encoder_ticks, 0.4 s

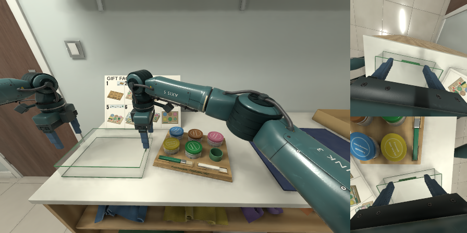R joints 99 -9 -85 57 -85 97 157, 483 106 104, 1 0 -100, -100 -1 -1, 80. L joints 121 61 -118 84 -76 91 108, 483 413 98, -1 0 -100, 100 -1 -1, 80. Torso joints 246. Base. Camera 119 1 400, 87 1 -49, 1 -100 0
3175,1944,1078,2702,1085,3157,3829,80,3420,2746,704,3003,1184,3088,3282,80,246,0,0,2048

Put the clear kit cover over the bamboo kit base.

3135,1941,1051,2693,1063,3119,3826,80,3373,2740,699,2987,1173,3042,3270,80,246,0,0,2048
